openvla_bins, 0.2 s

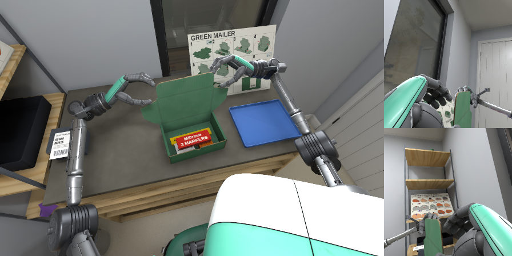R 96 -178 625, -78 63 -3, -58 -73 -35, 43, tips 15 18 124, 21 75 125, 4 76 125, -12 76 122, -28 79 109. L -141 -116 581, 95 17 28, -23 95 21, 43, tips 15 -18 124, 21 -76 125, 4 -76 125, -12 -76 121, -27 -78 110. Base. Camera 679, 1 -55 -84

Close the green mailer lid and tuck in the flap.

107 133 124 131 126 129 113 128 128 128 128 128 128 128 128 128 128 128 128 128 128 128 148 123 132 131 126 128 115 128 128 128 128 128 128 128 128 128 128 128 128 128 128 128 128 128 128
